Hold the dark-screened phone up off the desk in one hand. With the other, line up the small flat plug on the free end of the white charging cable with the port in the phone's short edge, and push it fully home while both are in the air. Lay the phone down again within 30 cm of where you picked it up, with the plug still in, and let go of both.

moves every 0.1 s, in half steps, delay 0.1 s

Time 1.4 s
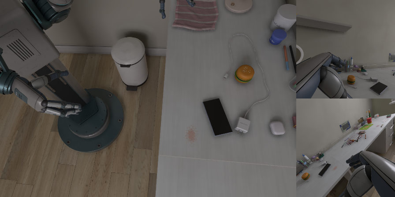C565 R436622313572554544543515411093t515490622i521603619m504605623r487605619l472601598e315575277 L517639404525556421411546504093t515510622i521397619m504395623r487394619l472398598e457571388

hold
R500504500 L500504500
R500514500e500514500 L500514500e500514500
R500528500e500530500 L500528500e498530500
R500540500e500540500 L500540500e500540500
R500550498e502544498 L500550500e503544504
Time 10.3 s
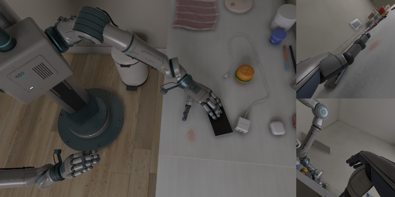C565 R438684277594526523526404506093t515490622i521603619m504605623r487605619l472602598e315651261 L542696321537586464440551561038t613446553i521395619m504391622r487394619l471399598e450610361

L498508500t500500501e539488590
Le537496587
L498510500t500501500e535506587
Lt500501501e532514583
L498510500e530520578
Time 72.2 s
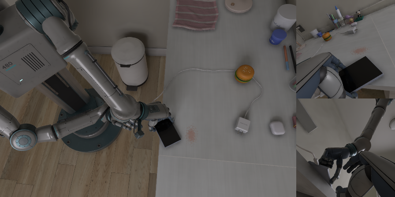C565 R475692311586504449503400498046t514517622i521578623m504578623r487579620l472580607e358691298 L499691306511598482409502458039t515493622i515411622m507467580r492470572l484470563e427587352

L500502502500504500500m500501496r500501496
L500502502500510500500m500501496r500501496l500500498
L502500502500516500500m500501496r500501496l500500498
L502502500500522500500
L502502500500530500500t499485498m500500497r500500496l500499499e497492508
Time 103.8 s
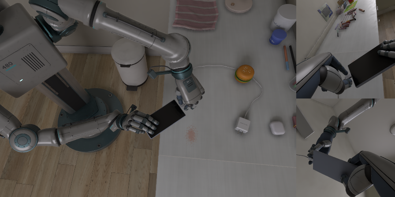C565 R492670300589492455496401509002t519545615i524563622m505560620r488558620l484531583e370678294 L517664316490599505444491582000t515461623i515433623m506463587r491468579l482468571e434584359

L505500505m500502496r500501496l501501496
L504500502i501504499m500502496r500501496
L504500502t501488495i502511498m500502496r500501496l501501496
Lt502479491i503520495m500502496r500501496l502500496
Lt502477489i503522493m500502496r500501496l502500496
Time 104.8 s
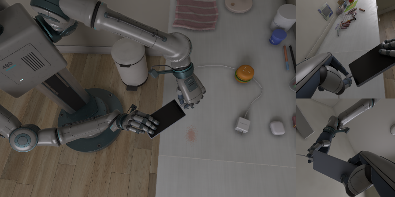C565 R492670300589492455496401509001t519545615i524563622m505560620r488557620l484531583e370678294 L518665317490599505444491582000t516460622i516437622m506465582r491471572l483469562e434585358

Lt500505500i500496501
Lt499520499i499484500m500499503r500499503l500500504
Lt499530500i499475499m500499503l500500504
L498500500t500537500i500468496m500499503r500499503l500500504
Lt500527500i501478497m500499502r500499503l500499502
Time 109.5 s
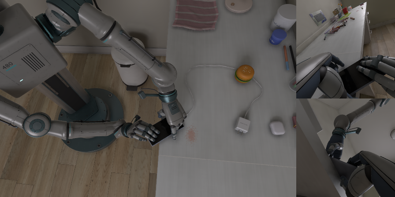C565 R492694298586491451499401516017t517535617i523568622m505566619r489564620l484531583e376682308 L503690304483598488450502587058t515505622i516400620m506464586r491469578l482468570e443589360

Rt499496503i499510500m499512502r499508500
Rt501503502i500507501m499509503r498510500
Rt501505502i500501501m499504503r498509500
Ri500499501m499501502
Rt500501501i500500501
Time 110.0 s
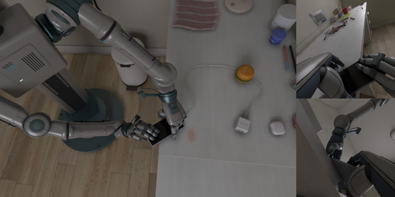C565 R492694298586491451499401515034t515528621i521577622m505578622r488576619l484531583e376682308 L503690304483598488450502587058t515505622i516400620m506464586r491469578l482468570e443589360

hold
hold
L500502500502498502500t500489500i500507502
Rt501499501 L500504500505498505500
Lt500489500
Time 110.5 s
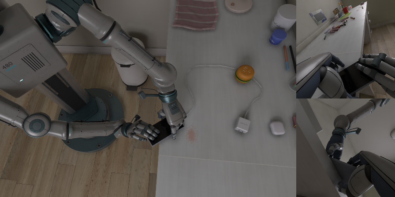C565 R492694298586491451499401515035t515528622i522578623m504578622r488578619l484531583e376682308 L503690304482598489450501586051t515500622i516404621m506464586r491469578l482468570e442589359

Lt499492500i499507502
Rt502499500i500501500 Lt499498500i499508502
Rt502498499 Lt499502500i500501500
Lt499496500i500502500m500501499r500500498l501500500
Rt501498499 Lt500488500i501506501m500502496r500501496l501501497
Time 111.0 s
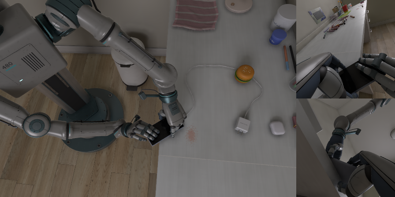C565 R492694298586491450499401515035t516528622i522578623m504578622r488578619l484531583e376682308 L503690304481598490450499586044t515496622i515410622m506464586r491469578l482468570e442590358

Lt501484499i501511501l501501496
R498500502t499500501 Lm500502496r500501496l502501496
R488502502t499501501 Lt499484498i500514501m500502496r500501496l502500496
R474502501e468516470 L502502498m500501496r500501496l501500496
R454498498502500502500e442522446 L510502497m501501496r500501496l501501496
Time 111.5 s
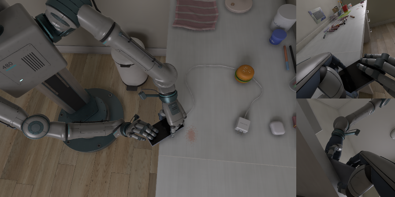C565 R489694299587491451499401515036t515527622i522578623m504578622r488578619l484531583e372684305 L503690304481598490450499586040t517493622i515411622m506467580r492470573l484469563e442590358

R438490494503502506500e424520430 L521502497t499484499m501501496r500501496l500501496
R434482484508502513500e413512425 L535502496t497483499i500511501m500501496r500501496l500500496
R432476477512502520500 L547502496t494482499i500509501m500501496r500501496
R437472476512502520500 L557502495t492480499i500510501m500501496r500501496
R442474479512502520500 L553506495502502500500t499480498i501516500m500500496r500500496l500499498
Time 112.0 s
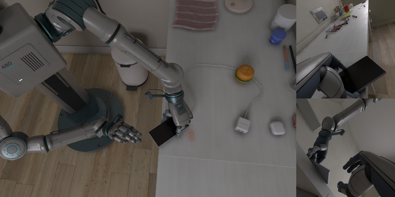C565 R473690295586505449511401509036t515527622i522578623m504578622r488578619l484531583e354686289 L510690303481598490450500586040t519496622i515414623m507468574r492472568l483469558e445593358

R454476482510502515500 L549506496
R469484490507502509500 L543504495t501480498m500499498r500500497
R485492494 L539504497i501515500m500499498r500500497
L529504498
L514504498
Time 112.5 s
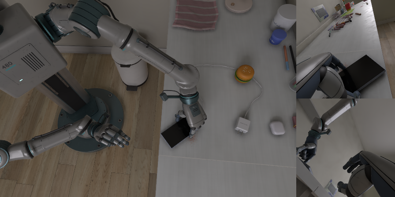C565 R464686291584517448521402502036t515527622i522578623m504578622r488578619l484531583e340684280 L521690302481598491450499587040t522495622i515413622m507467570r492472564l483469556e452600357

L506504499
Lt498482499i500514501
hold
hold
hold
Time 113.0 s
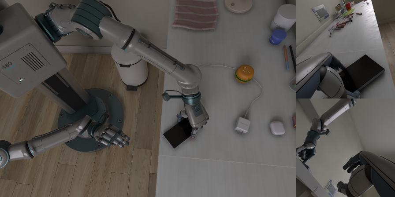C565 R464686291584517448521402502036t515527622i522578623m504578622r488578619l484531583e340684280 L522690302481598490450499587040t522495622i514414622m507467570r492472564l483468556e453601358

R502502500
hold
R502502498
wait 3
Lt499490500i501507501r500500499
Lt500501500i500501500r500500501
Lt500502500i500498500r499500500
Lt500504500i500496499r500500499
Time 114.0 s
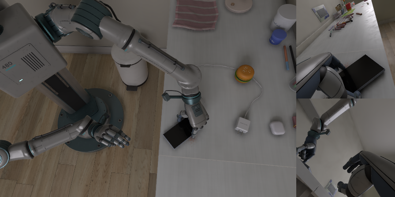C565 R464687291584517448521402502036t515527622i522578623m504578622r488578619l484531583e341684280 L523690302481598490450499587041t523496622i514413622m507467570r492472565l483468556e453601358

Lt498510500i501488497m500500504r500500503l500500503
Lt494512500i501488497m500498509r500500505l500500504
Lt493512499i502492498r499498509l500500506
Lt492508499i501499500m500497509r500499506l500500507
L500502500t492504499m499498507r500498507l499499507
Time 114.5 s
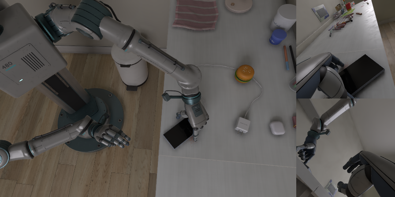C565 R464687291584517448521402502036t515527622i522578623m504578622r488578619l484531583e341684280 L523690302481598491450499587061t519509622i515400620m507466578r492471571l483469561e453602358

Lt493501500m499499507r500498505l499499507
Lt494498500l500499506
Lt496497500
L500496500t497496500m500499501
L500484500t498496500
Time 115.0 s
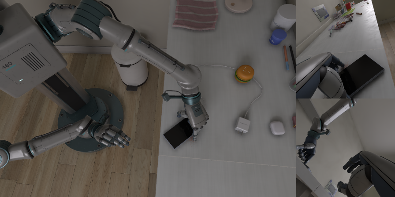C565 R464686291584517448521402502036t515527622i522578623m504578622r488578619l484531583e341684280 L522690302481598491450499587063t512510621i515401620m506464586r492468578l482468570e453601357

L500466498t502495501e486486498
L496448500t504496501e480478499
L486436500494498497500e472460511
L471434506485496492500e462438529
L457436509475496487500t501499500e458426545
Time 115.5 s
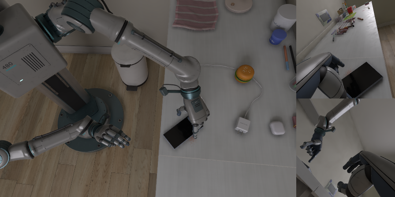C565 R464687291584517448521402502036t515527622i522578623m504578622r488578619l484531583e341684280 L520676302484598485449505586057t514504622i515401620m506463586r492468578l482468570e447592360

L448438510472494484500e454424559
L446444509474494485500e458434563
L450450510475494487500e464450562
L461460507479496489500
L471472504485498492500
